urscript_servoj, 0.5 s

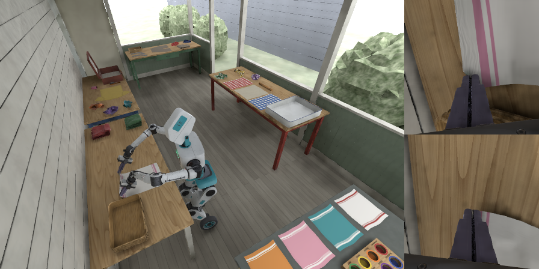R joints 92 41 -105 76 -98 37 -56, 710 -220 56, 62 25 -75, -76 -4 -64, 2. L joints 104 9 -123 73 70 -50 -7, 692 53 57, 64 0 -76, -76 -4 -64, 2. Torso joints 284. Base. Camera 265 1223 1506, -21 -74 -64, -95 31 -5
servoj([1.6058, 0.7157, -1.8241, 1.3195, -1.7184, 0.6540, -0.9800]) # right
rq_move(251) # right
servoj([1.8090, 0.1486, -2.1483, 1.2750, 1.2173, -0.8640, -0.1298]) # left
rq_move(251) # left
set_torso([0.284])
set_base([0.000, 0.000, 0.0000])

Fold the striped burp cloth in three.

servoj([1.6857, 0.8545, -1.8326, 1.5676, -1.8039, 0.7286, -0.8553]) # right
rq_move(255) # right
servoj([1.9215, 0.2051, -2.1370, 1.5165, 1.2020, -0.9578, 0.0076]) # left
rq_move(246) # left
